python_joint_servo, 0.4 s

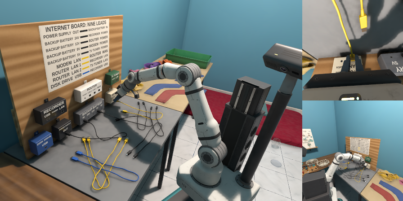R joints 81 27 90 18 32 -30, 200 -666 817, 24 -50 -83, 90 43 0, 14. Torso joints 225. Base. Camera 833 341 1457, -61 -64 -47, -76 64 10
arm.servo_j([1.418, 0.468, 1.571, 0.316, 0.556, -0.518])
arm.gripper.move(0.014)
torso.move(0.225)
base.move(0.000, 0.000, 0.000)

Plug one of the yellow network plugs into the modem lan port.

arm.servo_j([1.410, 0.502, 1.521, 0.305, 0.566, -0.498])
arm.gripper.move(0.000)
